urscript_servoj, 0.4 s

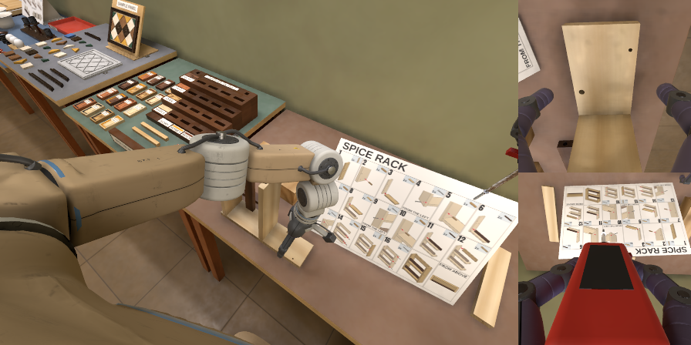R joints 134 9 -109 75 -85 33 69, 462 -149 506, 24 1 -97, 10 99 4, 34, tips 0 -26 145, 0 25 146. L joints 63 -3 -82 41 -78 -31 125, 418 135 66, 2 14 -99, -100 9 -1, 100, tips 0 59 146, 0 -58 146. Torso joints 624. Base. Camera 85 41 712, 57 35 -74, 52 -86 0
servoj([2.3474, 0.1491, -1.8948, 1.3072, -1.4755, 0.5674, 1.2046]) # right
rq_move(185) # right
set_thumb([0.000, -0.026, 0.145]) # right
set_index([0.000, 0.025, 0.146]) # right
servoj([1.0959, -0.0560, -1.4366, 0.7085, -1.3659, -0.5477, 2.1856]) # left
rq_move(52) # left
set_thumb([0.000, 0.059, 0.146]) # left
set_index([0.000, -0.058, 0.146]) # left
set_torso([0.624])
set_base([0.000, 0.000, 0.0000])

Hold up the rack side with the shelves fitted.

servoj([2.3488, 0.1486, -1.8952, 1.3055, -1.4769, 0.5696, 1.2030]) # right
rq_move(216) # right
set_thumb([0.000, 0.013, 0.124]) # right
set_index([0.000, -0.027, 0.111]) # right
servoj([1.1024, -0.0926, -1.4452, 0.6488, -1.3512, -0.5375, 2.1556]) # left
rq_move(53) # left
set_base([0.000, 0.000, 0.0001])
